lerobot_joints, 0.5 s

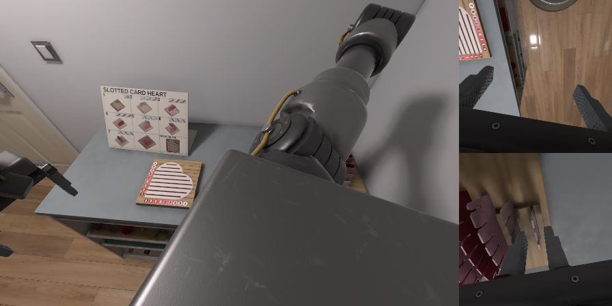R joints 43 109 -128 115 -7 -11 60, 18 -603 66, 0 1 -100, -33 94 1, 24. L joints 135 -12 -123 95 -42 41 -159, 454 -57 394, 0 0 -100, 0 100 0, 110. Torso joints 858. Base. Head -66 49. Camera 83 -73 731, 27 -60 -76, -91 -41 0
{"right_j1.pos": 43.3, "right_j2.pos": 109.2, "right_j3.pos": -128.3, "right_j4.pos": 114.9, "right_j5.pos": -6.6, "right_j6.pos": -10.6, "right_j7.pos": 59.9, "right_grip.pos": 22, "left_j1.pos": 135.4, "left_j2.pos": -11.7, "left_j3.pos": -122.6, "left_j4.pos": 95.2, "left_j5.pos": -42.4, "left_j6.pos": 40.5, "left_j7.pos": -158.6, "left_grip.pos": 100, "t1.pos": 857.9, "forward.pos": 0.0, "left.pos": 0.0, "turn_left.pos": 0.0, "pan.pos": -65.5, "tilt.pos": 49.0}

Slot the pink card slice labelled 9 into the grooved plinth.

{"right_j1.pos": 43.7, "right_j2.pos": 107.3, "right_j3.pos": -130.1, "right_j4.pos": 113.8, "right_j5.pos": -5.0, "right_j6.pos": -11.0, "right_j7.pos": 60.4, "right_grip.pos": 0, "left_j1.pos": 135.3, "left_j2.pos": -11.9, "left_j3.pos": -122.7, "left_j4.pos": 95.0, "left_j5.pos": -42.4, "left_j6.pos": 40.6, "left_j7.pos": -158.7, "left_grip.pos": 100, "t1.pos": 858.0, "forward.pos": 0.2, "left.pos": 0.0, "turn_left.pos": 0.0, "pan.pos": -65.5, "tilt.pos": 49.0}
